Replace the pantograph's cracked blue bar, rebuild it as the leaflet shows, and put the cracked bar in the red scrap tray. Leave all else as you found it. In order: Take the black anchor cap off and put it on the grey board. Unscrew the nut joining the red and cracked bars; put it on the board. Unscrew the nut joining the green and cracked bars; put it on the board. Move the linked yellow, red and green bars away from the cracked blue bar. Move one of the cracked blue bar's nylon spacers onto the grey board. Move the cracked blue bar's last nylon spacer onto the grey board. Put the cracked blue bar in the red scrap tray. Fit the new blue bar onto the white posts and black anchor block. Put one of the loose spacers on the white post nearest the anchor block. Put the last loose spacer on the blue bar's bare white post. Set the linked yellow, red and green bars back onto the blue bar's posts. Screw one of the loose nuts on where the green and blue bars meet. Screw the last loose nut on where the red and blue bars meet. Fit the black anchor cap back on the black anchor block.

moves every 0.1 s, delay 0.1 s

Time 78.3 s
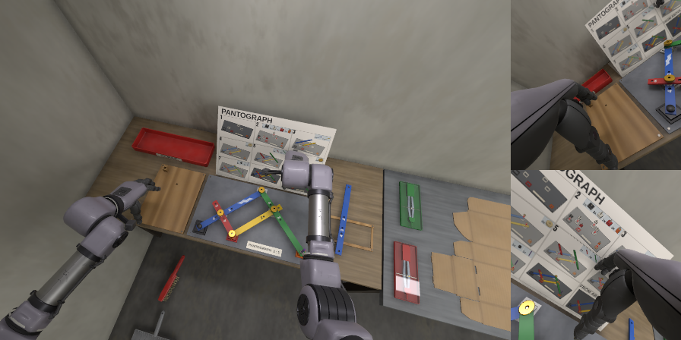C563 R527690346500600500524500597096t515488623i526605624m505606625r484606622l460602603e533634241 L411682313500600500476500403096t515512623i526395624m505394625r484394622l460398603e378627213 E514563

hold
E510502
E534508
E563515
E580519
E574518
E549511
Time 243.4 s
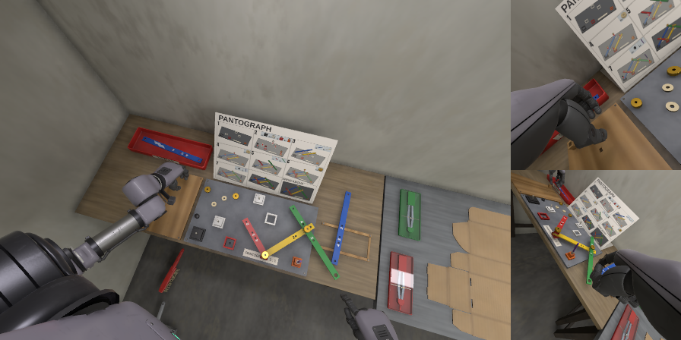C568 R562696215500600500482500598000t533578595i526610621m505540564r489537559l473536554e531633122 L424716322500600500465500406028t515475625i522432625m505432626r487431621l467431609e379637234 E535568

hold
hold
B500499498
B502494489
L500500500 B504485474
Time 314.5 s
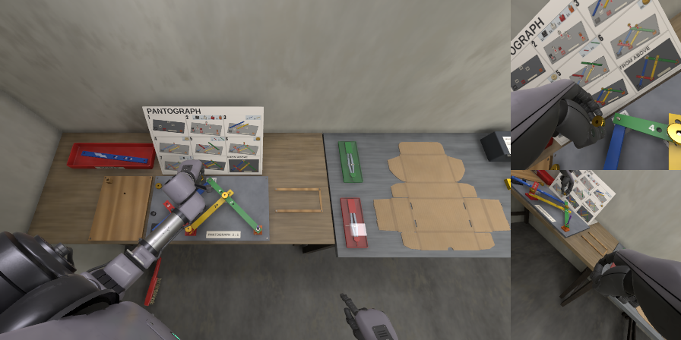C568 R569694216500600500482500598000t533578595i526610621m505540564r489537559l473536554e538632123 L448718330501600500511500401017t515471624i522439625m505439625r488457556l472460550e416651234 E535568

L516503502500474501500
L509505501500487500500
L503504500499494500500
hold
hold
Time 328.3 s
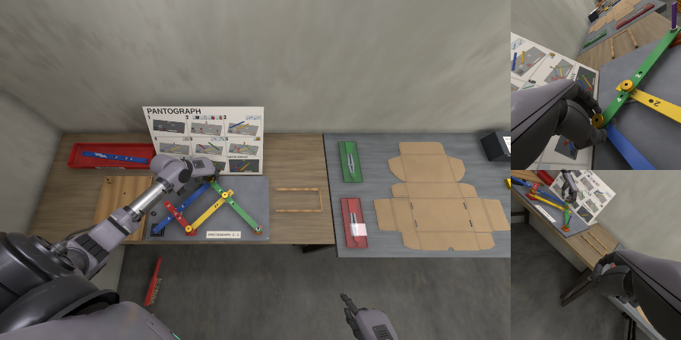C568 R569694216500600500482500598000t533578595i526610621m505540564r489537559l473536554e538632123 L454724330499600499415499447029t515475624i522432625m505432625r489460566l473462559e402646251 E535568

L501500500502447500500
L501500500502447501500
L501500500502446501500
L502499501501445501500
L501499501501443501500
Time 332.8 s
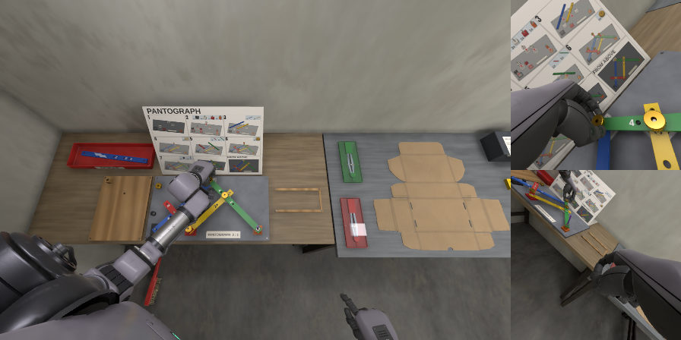C568 R569694216500600500482500598000t533578595i526610621m505540564r489537559l473536554e538632123 L454724330498600500456500410017t515469624i522437625m505438625r488457556l472460551e412650238 E535568

L499501500499552499500
L499500500499553499500
L499500501498556499500
L499500501498558499500
L499500501498559499500
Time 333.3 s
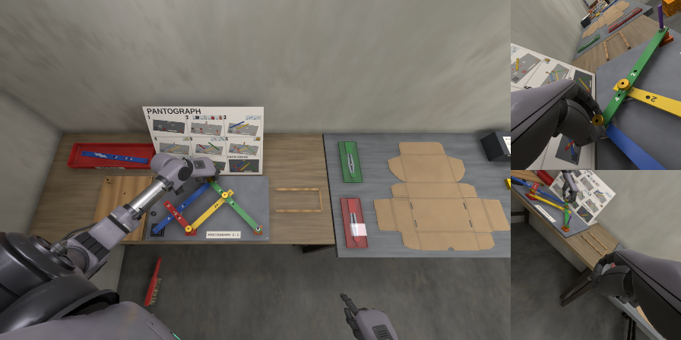C568 R569694216500600500482500598000t533578595i526610621m505540564r489537559l473536554e538632123 L454724330498600501404499473017t515469624i522437625m505438625r488457556l472460551e401645254 E535568

L500500501499561499500
L500500501499559500500
L500500501499559500500
L500500501498559500500
L500500501498560501500
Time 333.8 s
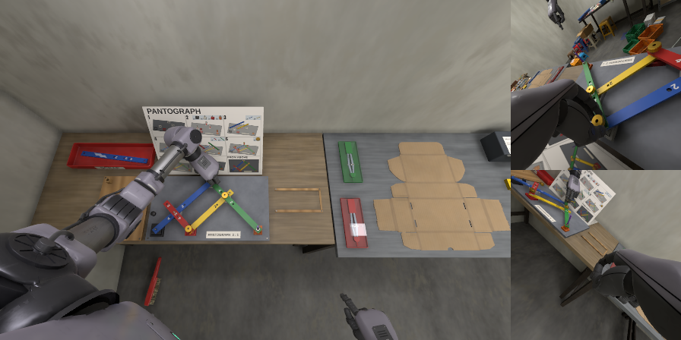C568 R569694216500600500482500598000t533578595i526610621m505540564r489537559l473536554e538632123 L454724330500600502429499570017t515469624i522437625m505438625r488457556l472460551e417645277 E535568

L501500501499560501500
L501499501499558501500
L501499500499548501500
L501499500500537502500t502475490i499514495m500512494l500499500
L500500500500522501500t501489497i500506498m500505498
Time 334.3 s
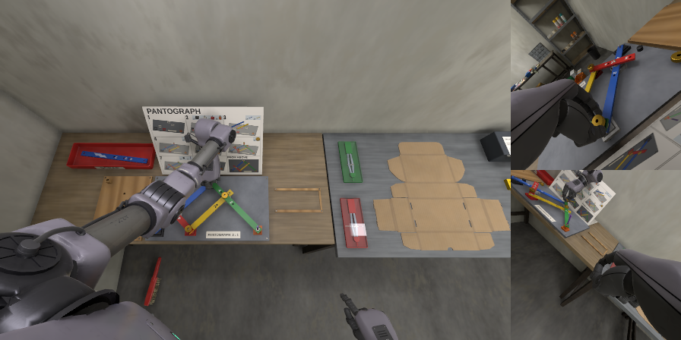C568 R569694216500600500482500598000t533578595i526610621m505540564r489537559l473536554e538632123 L454724330501600500516500599017t515469624i522437625m505438625r488457556l472460551e443643285 E535568

L500500500500509501500t500501500i500499500m500499500l500501500
Ll500501500
L500500500500498501500
L500500500500490500500t500500499i500499500m500499500
L500500501500479500500t500501500i500498500m500498500
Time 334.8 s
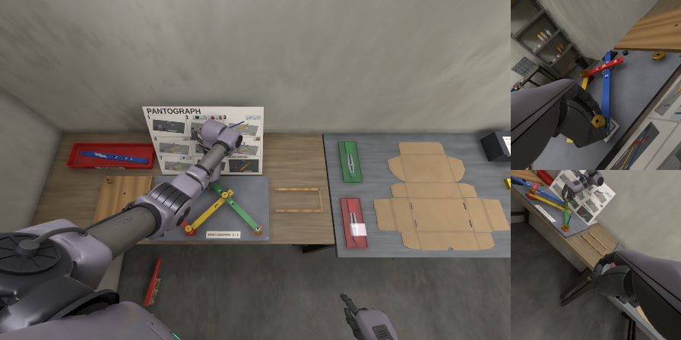C568 R569694216500600500482500598000t533578595i526610621m505540564r489537559l473536554e538632123 L454724330500600500524500597022t515472624i522435625m505436625r488457556l472461551e447643284 E535568

L499500500500464500500t500504500i500496500m500496500
L499500500500451500500t500504500
L499500499500443500500r500501501l500500501
L499500499500441499500t500501500i500501500r500501505l500501504
L500500499501440499500t500499500i500501500r500501505l500501504
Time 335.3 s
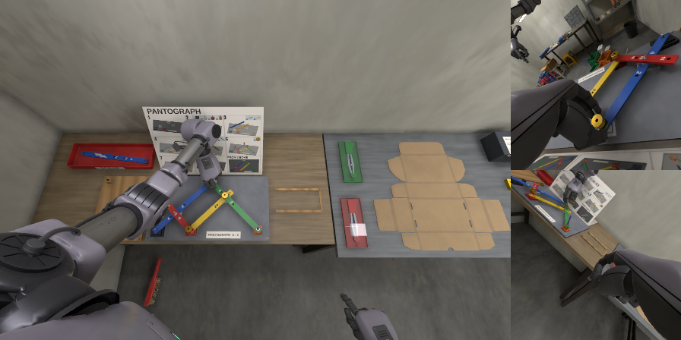C568 R569694216500600500482500598000t533578595i526610621m505540564r489537559l473536554e538632123 L454724330498600500454499589030t515476624i522431626m505432625r488458557l472461552e433644284 E535568

L500500499501440499500r500501506l500501505
L500500499500440498500r500501505l500501505
L500500499501441498500r500501504
L500500499501441499500
L501500499501440499500
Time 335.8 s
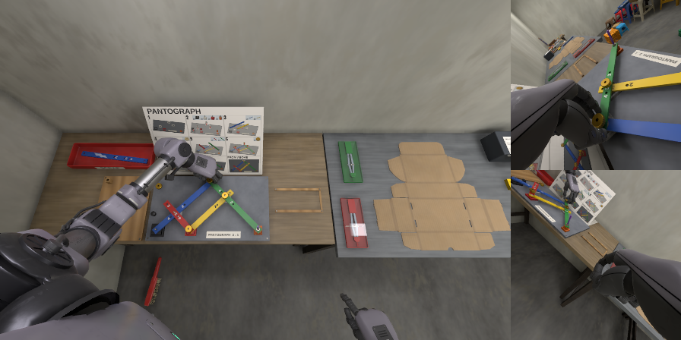C568 R569694216500600500482500598000t533578595i526610621m505540564r489537559l473536554e538632123 L454724330498600500400498505028t515475624i522432625m505432625r489460565l473462559e406644268 E535568

L502500499501441499500r500500501
L502500500502444499500
L501500500502447500500
L501499500502447500500
L501499500502448501500
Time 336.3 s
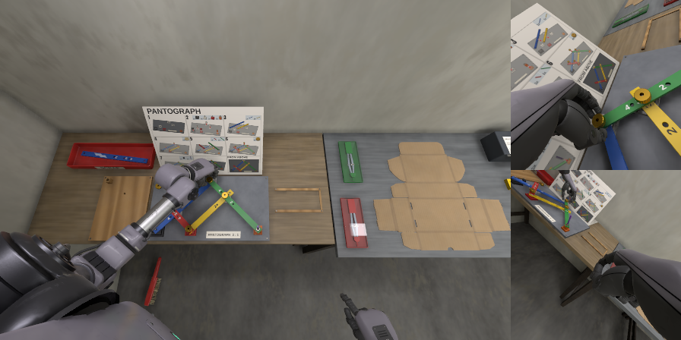C568 R569694216500600500482500598000t533578595i526610621m505540564r489537559l473536554e538632123 L454724330500600499442499419028t515475624i522432625m505432625r489460566l473462559e406648244 E535568

L501500500502447501500
L502500500502446501500
L501499501501444501500
L501499501501441501500
L501499501501441501500
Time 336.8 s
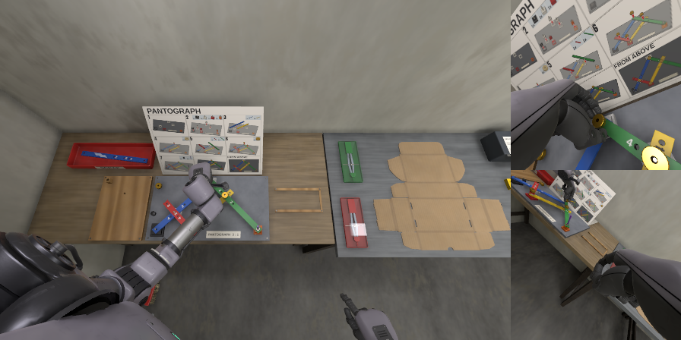C568 R569694216500600500482500598000t533578595i526610621m505540564r489537559l473536554e538632123 L454724330501600499533499406028t515475624i522432625m505432625r489460566l473462559e426653236 E535568

L501499501501440501500
L501499501500440501500
L501499501499441501500
L501499501499440501500
L500498501499441501500
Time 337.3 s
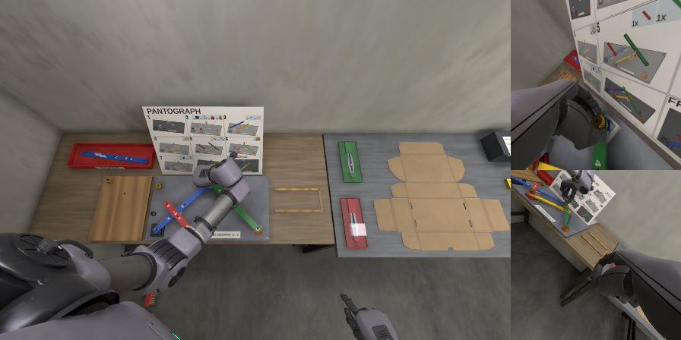C568 R569694216500600500482500598000t533578595i526610621m505540564r489537559l473536554e538632123 L455724330501600501598499481028t515475624i522432625m505432625r489460566l473462559e445653251 E535568

L499498501499441501500
L499498500499445501500
L500499500499455501500
L500499500498467500500t500499500i500503500m500502500
L500499500499482500500t500496500i499506500m500505500
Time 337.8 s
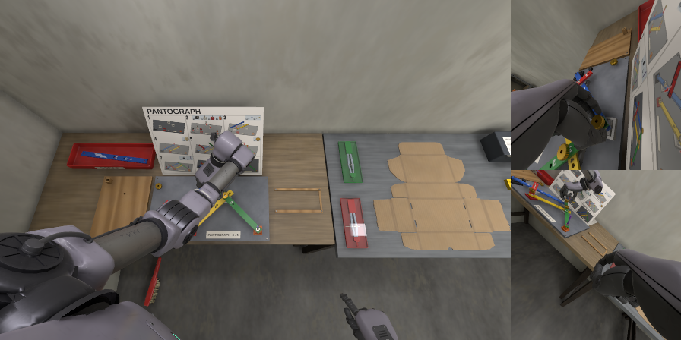C568 R569694216500600500482500598000t533578595i526610621m505540564r489537559l473536554e538632123 L454724331500600501575499567028t515475624i522432625m505432625r489460566l473462559e452647274 E535568

L500499500m500505500
Lt500496501i499506500m500505500
Lt500501500i500502499m500501499
Lt501488497i499507498m500505498r500500498l500500499
Lt502476491i499512495m500510495r500500497l500500497
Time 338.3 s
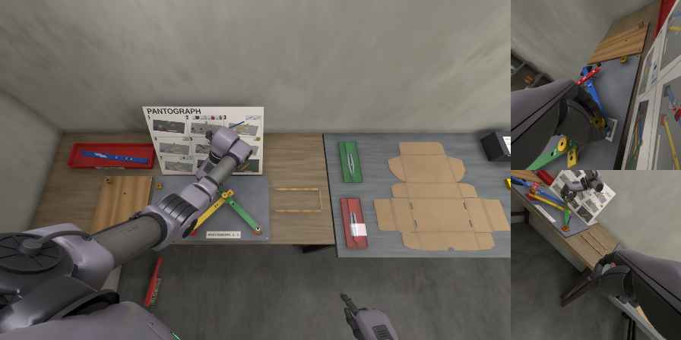C568 R569694216500600500482500598000t533578595i526610621m505540564r489537559l473536554e538632123 L454724331499600501567500574020t515472624i522437625m505436625r489460566l473462559e452645277 E535568

Lt503470488i499516494m500514494r500500497
Lr500500497l500500498
Li499517494m500515494r500500497l500500498
Lr500500497l500500498
Lt503476491i499515495m500513495r500500497l500500498
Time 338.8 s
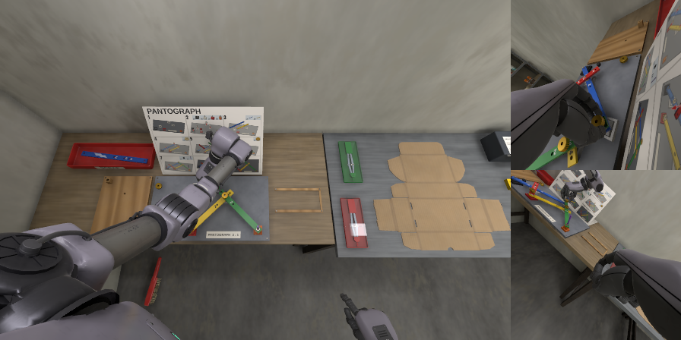C568 R569694216500600500482500598000t533578595i526610621m505540564r489537559l473536554e538632123 L454724331499600501567500574017t515469624i522438625m505437625r489460561l473462555e452645278 E535568

Lt502480493i499512496m500510496r500499497l500499498
L500500500500502500500r500499497l500499498
L500500500500512500500l500499498
L501500500500525500500r500499498l500499498
L501500499500541500500
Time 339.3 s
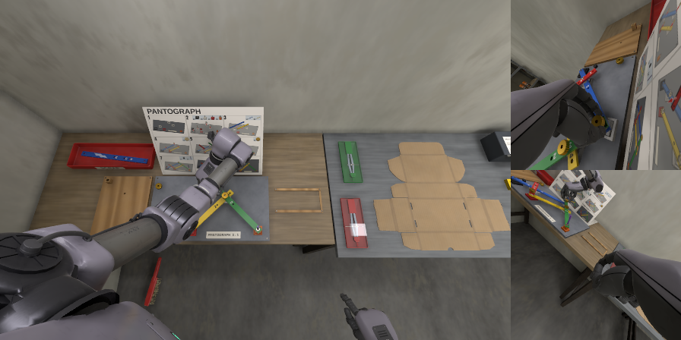C568 R569694216500600500482500598000t533578595i526610621m505540564r489537559l473536554e538632123 L454724331500600501575500566018t515470624i522438625m505437625r488459557l473461552e452646276 E535568

L501500499500552500500t503477491i499514495m500511495r500499499l500499499
L500500499500557500500t503474490i499515495m500513494r500499500
L500501499500560500500t503471488i499517494m500514493
L500501499500559500500m500514494
L499500499501559500500
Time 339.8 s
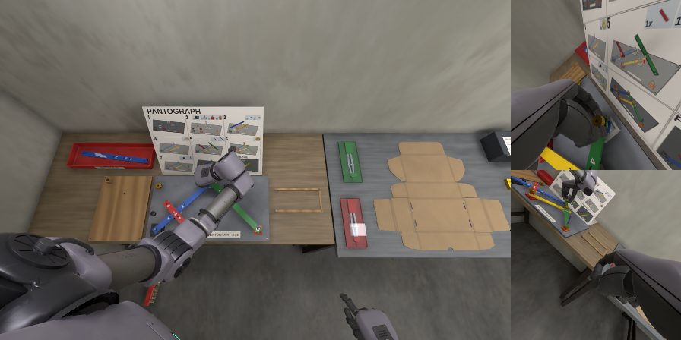C568 R569694216500600500482500598000t533578595i526610621m505540564r489537559l473536554e538632123 L455724331500600500598500479017t516469624i522438625m505438625r488457556l472460551e448652256 E535568

L499500499501560500500
L499501499501560500500
L499501500500560500500
L498501499500560500500
L498501500500558500500
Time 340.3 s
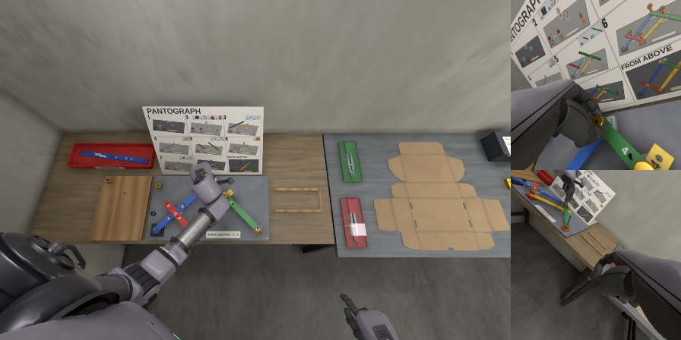C568 R569694216500600500482500598000t533578595i526610621m505540564r489537559l473536554e538632123 L455724330499600499531500405017t516470624i522438625m505438625r488457556l472460551e431654237 E535568

L498500500500555499500
L498500500500554499500
L498501500500552499500
L498501500500553499500
L498500500499553500500
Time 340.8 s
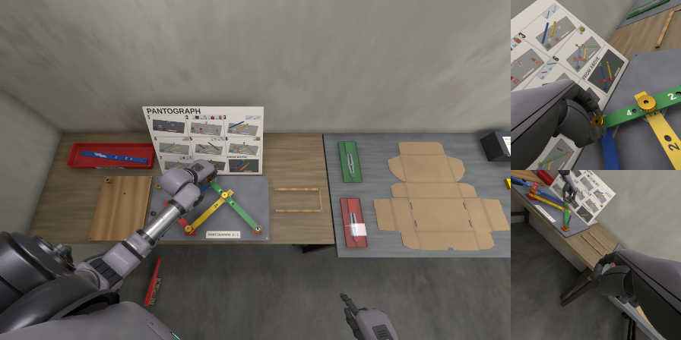C568 R569694216500600500482500598000t533578595i526610621m505540564r489537559l473536554e538632123 L455724330499600501440500420017t516470624i522438625m505438625r488457556l472460551e410649240 E535568

L499500501499555500500
L499501501499557499500
L499500501499559499500
L499500501499560499500
L499500502499560500500
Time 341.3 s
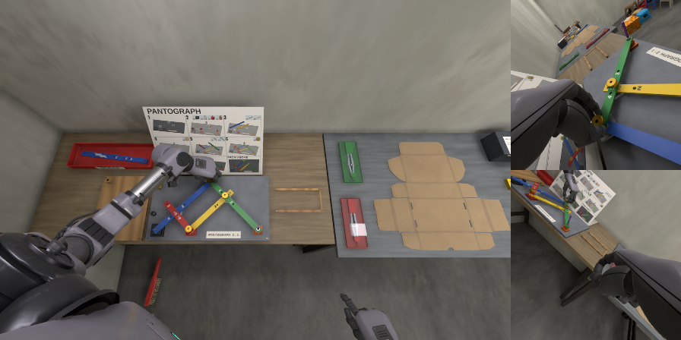C568 R569694216500600500482500598000t533578595i526610621m505540564r489537559l473536554e538632123 L454724330499600502400499507017t516469624i522438625m505438625r488457556l472460551e403644262 E535568

L500500502499560500500
L500500502499560501500t501472489m500513495
L500500502499559501500
L501500501499559501500
L501499501499560501500
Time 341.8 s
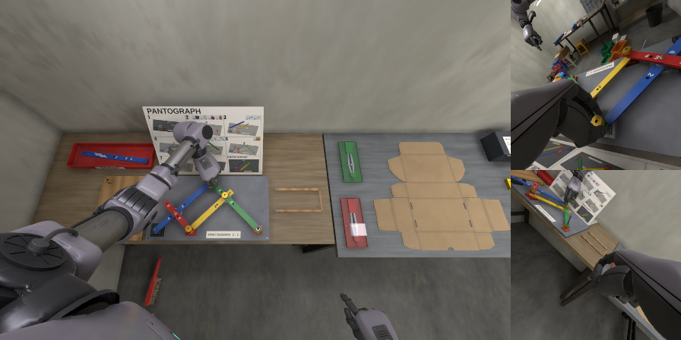C568 R569694216500600500482500598000t533578595i526610621m505540564r489537559l473536554e538632123 L454724330500600501455499589017t515469624i522438625m505437625r488457556l472460551e427644281 E535568

L501499501499555501500
L501499501499543501500
L501500501500528501500t501484495i499509497m500508497
Lt500498500i500501500m500501500
Lt500501500i500499500m500499500
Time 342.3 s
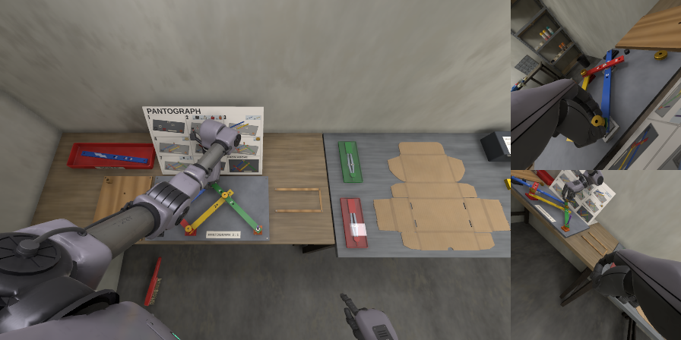C568 R569694216500600500482500598000t533578595i526610621m505540564r489537559l473536554e538632123 L454724330501600500528500596018t515470624i522437625m505437626r488457556l472460551e446643284 E535568

hold
L501500500500494501500t500500499i500500499m500499500
L500500500500484501500t500501500i500499500
L500500500500470500500t500504500i500496500m500496500
L499500500500456499500i500495500m500496499r500502504l500501504
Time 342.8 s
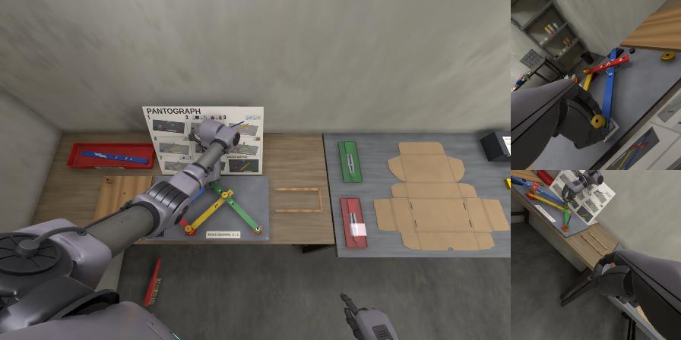C568 R569694216500600500482500598000t533578595i526610621m505540564r489537559l473536554e538632123 L454724330499600500514500599023t515472624i522434626m505435626r488457556l472460551e446643285 E535568

L498500500500446500500t500502500r500501505
L498500500500443500500i500499500m500499500r500501505l500501505
L500500499500442499500i500501500r500501505l500501504
L500500499501441499500r500501505l500501504
L500500499501440499500r500501504
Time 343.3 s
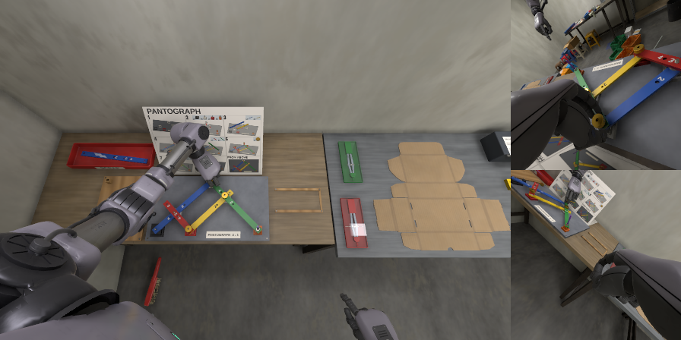C568 R569694216500600500482500598000t533578595i526610621m505540564r489537559l473536554e538632123 L454724331498600500427499569029t515475624i522431625m505431625r489459563l473462557e424644280 E535568

L500500498501440498500
L500500498501441498500
L500500499501440499500
L501500499501441499500
L501500499501444499500
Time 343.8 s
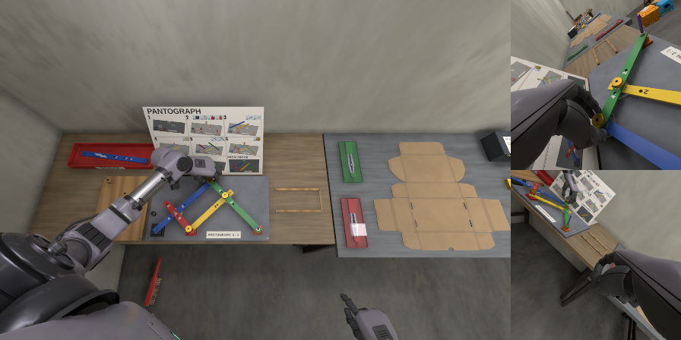C568 R569694216500600500482500598000t533578595i526610621m505540564r489537559l473536554e538632123 L454724330498600499404498471029t515475624i522432625m505431626r489460566l473462559e402645260 E535568

L501500500502445499500
L501500500502446500500
L502500500502448501500
L501500500501448501500
L501500501501447501500
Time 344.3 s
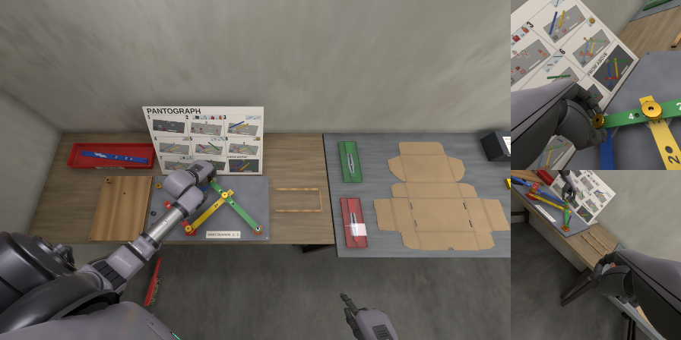C568 R569694216500600500482500598000t533578595i526610621m505540564r489537559l473536554e538632123 L454724330500600499468499405029t515475624i522432625m505431626r489460566l473462559e412650239 E535568

L501500500502444501500
L501499500502442501500
L501499501501441501500
L500499502500441501500
L500499501500441502500
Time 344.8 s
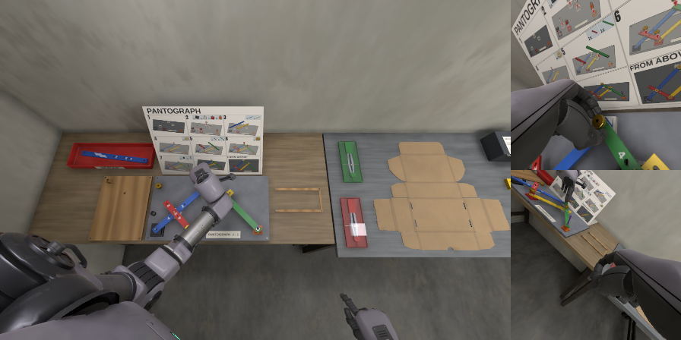C568 R569694216500600500482500598000t533578595i526610621m505540564r489537559l473536554e538632123 L454724330501600500563499422029t515475624i522432625m505431626r489460566l473462559e433654238 E535568

L500499500500441502500
L501499500500441501500
L501499501499441501500
L500499501499442501500
L499498501499441501500
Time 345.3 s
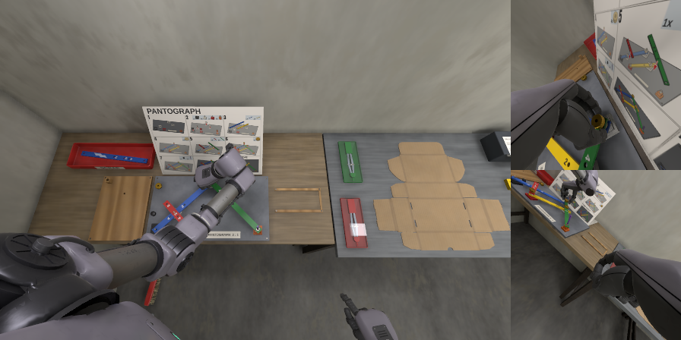C568 R569694216500600500482500598000t533578595i526610621m505540564r489537559l473536554e538632123 L455724331501600501599499514029t515475624i522432625m505431626r489460566l473462559e450652259 E535568

L499498500499449501500
L499498500498462500500i500501500m500501500
L499499499499477500500t500497501i500505500m500505500
L500499499499490500500t500496501m500505500
L500500499t500496500i499506500m500506500
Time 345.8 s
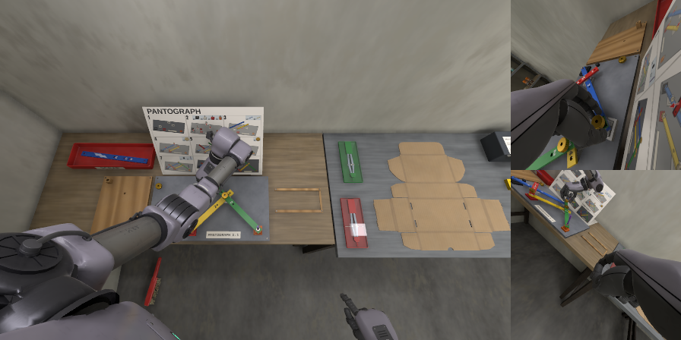C568 R569694216500600500482500598000t533578595i526610621m505540564r489537559l473536554e538632123 L454724331499600501567500574025t515474625i522434626m505434626r489460566l473462559e452646277 E535568

Lt500494500i499506500m500506500
Lt500496499i500502499m500502499
Lt501484495i499507497m500506496r500500498l500500499
Lt503473490i499512495m500511494r500500497l500500497
Lt504468487i499515494m500514493r500500497
Lt504470488r500500497l500500498
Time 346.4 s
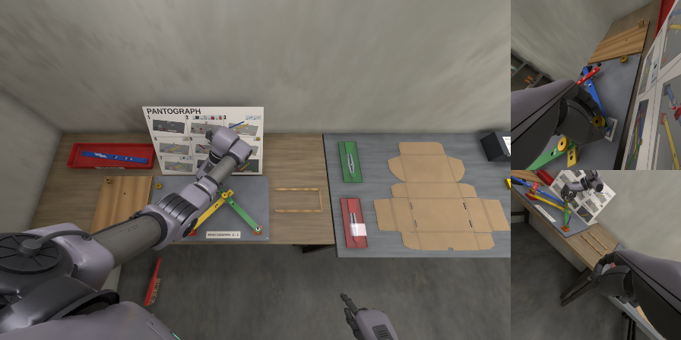C568 R569694216500600500482500598000t533578595i526610621m505540564r489537559l473536554e538632123 L454724331500600500567500574018t515470624i522437625m505437625r489460564l473462557e452645278 E535568

Li499516495m500515494r500500497l500500498
Lr500500497l500500498
Lr500500497l500500498
hold
L500500500500507500500i499516494m500515493r500499497l500499498
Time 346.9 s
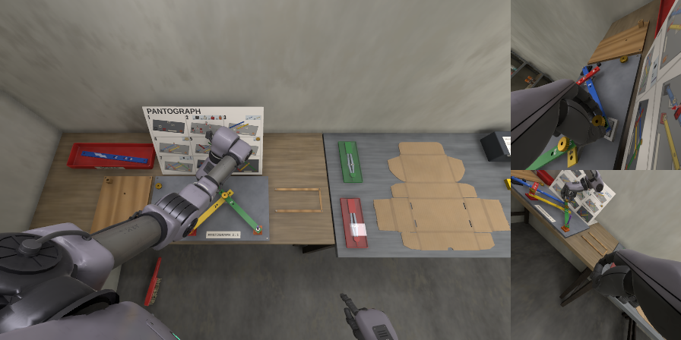C568 R569694216500600500482500598000t533578595i526610621m505540564r489537559l473536554e538632123 L454724331499600500567500574017t515470624i522438625m505438625r489460560l473462554e452645278 E535568

L500500500500518500500
L501500500500533500500
L500501500500544500500r500499499l500499498
L500501499500552500500
L500500499501554500500
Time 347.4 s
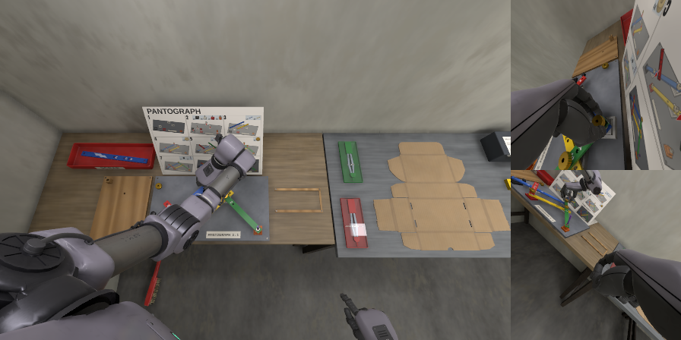C568 R569694216500600500482500598000t533578595i526610621m505540564r489537559l473536554e538632123 L454724331500600500591500540017t515470624i522438625m505438625r488459557l473461552e452649269 E535568

L500501499501555500500
L500501499500555500500
L500501500500556500500
L499501500500555500500
L499501499501555500500
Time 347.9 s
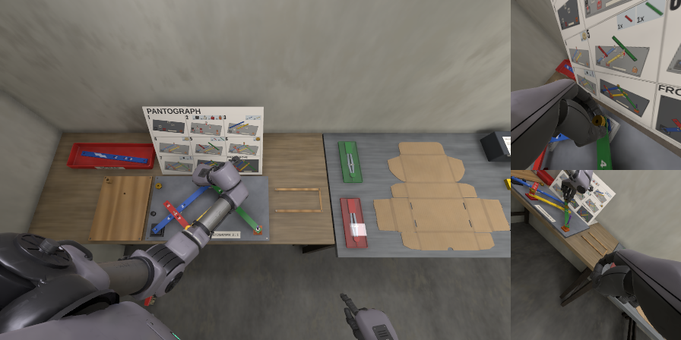C568 R569694216500600500482500598000t533578595i526610621m505540564r489537559l473536554e538632123 L455724331500600499585500448017t516470624i522438625m505438625r488458556l472461551e442654246 E535568

L499501499501554499500
L499501499500555499500
L498501500500556499500
L499501500500554499500
L499500500500551499500
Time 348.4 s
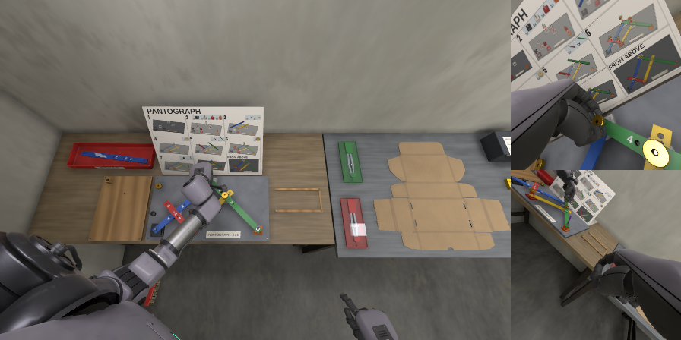C568 R569694216500600500482500598000t533578595i526610621m505540564r489537559l473536554e538632123 L455724330499600500504500400017t516470624i522438625m505438625r488458556l472461551e423652235 E535568

L498500500500550499500
L499501500499550499500
L499501500499552500500t502470487m500513494r500499500l500499500
L499500500499552500500
L499500500499549499500
